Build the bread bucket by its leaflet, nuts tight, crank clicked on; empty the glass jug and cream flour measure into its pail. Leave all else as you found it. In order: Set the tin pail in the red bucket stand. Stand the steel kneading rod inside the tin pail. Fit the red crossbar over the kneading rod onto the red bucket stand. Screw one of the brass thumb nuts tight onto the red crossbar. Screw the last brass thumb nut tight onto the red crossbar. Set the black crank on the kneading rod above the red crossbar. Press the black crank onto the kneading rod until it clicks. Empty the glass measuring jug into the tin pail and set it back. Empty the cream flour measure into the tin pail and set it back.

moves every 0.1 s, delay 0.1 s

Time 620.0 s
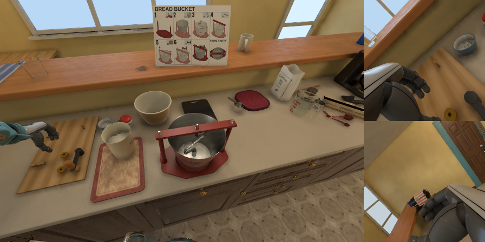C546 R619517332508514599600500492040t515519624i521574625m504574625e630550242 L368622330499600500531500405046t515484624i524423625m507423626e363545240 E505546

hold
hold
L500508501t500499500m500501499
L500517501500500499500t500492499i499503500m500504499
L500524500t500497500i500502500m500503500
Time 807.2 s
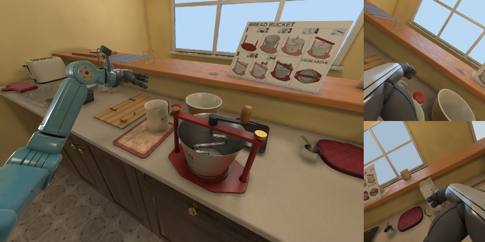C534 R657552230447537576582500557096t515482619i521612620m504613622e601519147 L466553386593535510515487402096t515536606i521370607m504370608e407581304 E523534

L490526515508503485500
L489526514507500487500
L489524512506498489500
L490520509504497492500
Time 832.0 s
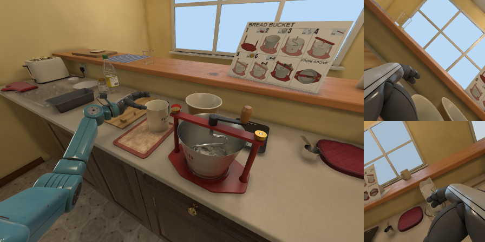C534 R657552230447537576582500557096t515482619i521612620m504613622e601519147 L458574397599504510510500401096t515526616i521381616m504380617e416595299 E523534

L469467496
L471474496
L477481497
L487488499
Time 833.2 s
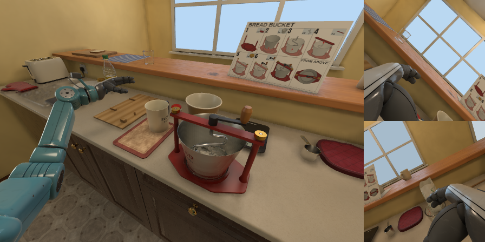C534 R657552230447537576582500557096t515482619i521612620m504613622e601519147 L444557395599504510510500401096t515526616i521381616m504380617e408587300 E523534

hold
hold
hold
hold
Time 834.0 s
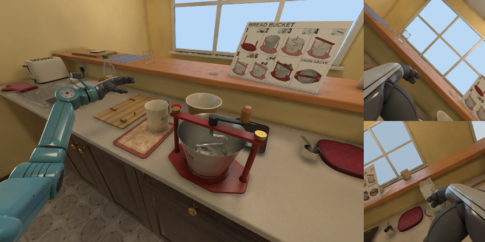C534 R657552230447537576582500557096t515482619i521612620m504613622e601519147 L444557395599504510510500401096t515526616i521381616m504380617e408587300 E523534

done
